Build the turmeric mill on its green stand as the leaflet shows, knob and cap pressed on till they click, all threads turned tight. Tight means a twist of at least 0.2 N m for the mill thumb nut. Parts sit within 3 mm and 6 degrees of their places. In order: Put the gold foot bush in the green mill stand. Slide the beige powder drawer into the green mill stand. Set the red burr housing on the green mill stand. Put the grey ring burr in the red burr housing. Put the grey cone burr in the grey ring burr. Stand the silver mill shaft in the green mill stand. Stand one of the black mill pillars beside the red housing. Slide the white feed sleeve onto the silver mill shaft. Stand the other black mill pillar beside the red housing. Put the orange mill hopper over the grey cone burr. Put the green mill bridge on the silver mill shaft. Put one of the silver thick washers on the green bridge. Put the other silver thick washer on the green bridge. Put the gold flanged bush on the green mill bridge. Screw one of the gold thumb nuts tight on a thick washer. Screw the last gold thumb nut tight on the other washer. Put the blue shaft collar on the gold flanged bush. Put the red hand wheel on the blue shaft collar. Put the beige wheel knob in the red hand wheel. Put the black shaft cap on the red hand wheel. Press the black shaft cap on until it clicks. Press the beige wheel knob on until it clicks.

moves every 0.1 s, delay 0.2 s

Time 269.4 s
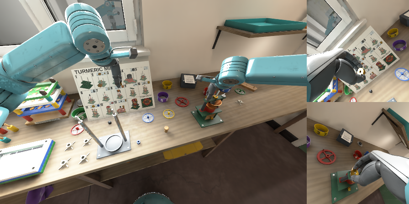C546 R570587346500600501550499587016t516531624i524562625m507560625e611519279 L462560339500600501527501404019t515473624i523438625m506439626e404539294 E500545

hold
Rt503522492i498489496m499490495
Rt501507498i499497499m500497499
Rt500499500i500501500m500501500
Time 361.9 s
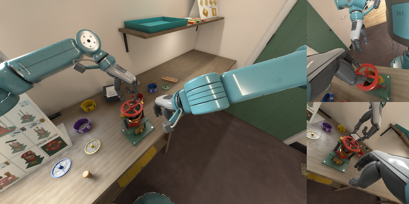C546 R508580308500600500450500587038t515521624i523573626m506573625e593518292 L471572327501598481400500498018t515476625i515430626m506456574e397539290 E500545

L452505500505487500500e463501468
R500498500 L447507499505486501500e463500463
R499499499500499500500 L446509499506485501500e465501459
R500500499 L447514499505485502500
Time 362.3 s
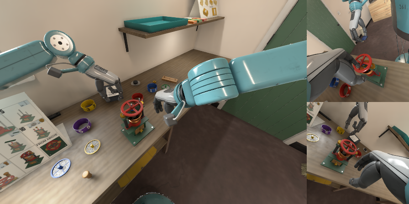C546 R508576308500600500450500586038t515521624i523573626m506573625e594515290 L455573327503599487401501483018t515476625i515430626m506456574e386539281 E500545

R500500500 L452518500505485502500
L458521500504487502500
L469524499504489502500
L479525499503491502500
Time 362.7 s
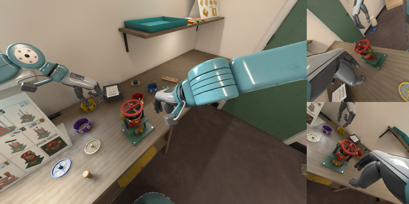C546 R508576308500600500449500586038t515521624i523573626m506573625e594515290 L434579327503600495407501462018t515476625i515430626m506456574e374541264 E500545

L489522500502493502500
L495517500502495501500
L499509500501497500500
hold
